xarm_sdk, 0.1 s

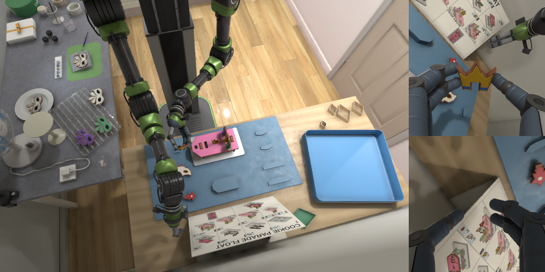R 837 -126 177, 24 9 -97, -90 39 -19, 36, tips 0 -27 146, 12 26 147, -12 26 147. L 524 -68 206, 95 -4 -30, 20 -67 72, 41, tips 0 28 145, 12 -32 147, -12 -28 146. Base. Camera 904 -37 1172, -38 8 -92, 23 97 -1
right.set_servo_cartesian([836.6, -125.7, 177.4, -169.0, 10.1, -111.2])
right.set_gripper_position(242)
right.move_thumb(0.0, -27.1, 145.9)
right.move_index(11.5, 25.9, 146.7)
right.move_middle(-11.5, 25.9, 146.8)
left.set_servo_cartesian([524.3, -67.7, 205.6, 112.8, -39.0, 72.8])
left.set_gripper_position(277)
left.move_thumb(0.0, 27.9, 145.2)
left.move_index(11.5, -32.2, 146.7)
left.move_middle(-11.5, -28.4, 146.2)
base.move(0.0, 0.0, 0.0)

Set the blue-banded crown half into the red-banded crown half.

right.set_servo_cartesian([837.4, -125.7, 177.4, -168.6, 10.2, -111.1])
right.move_thumb(0.0, -27.2, 145.9)
right.move_index(11.5, 26.0, 146.6)
right.move_middle(-11.5, 26.0, 146.8)
left.set_servo_cartesian([518.1, -34.6, 197.4, 114.1, -42.1, 85.0])
left.set_gripper_position(178)
left.move_thumb(0.0, 24.3, 144.5)
left.move_index(11.5, -29.0, 146.4)
left.move_middle(-11.5, -24.8, 145.3)
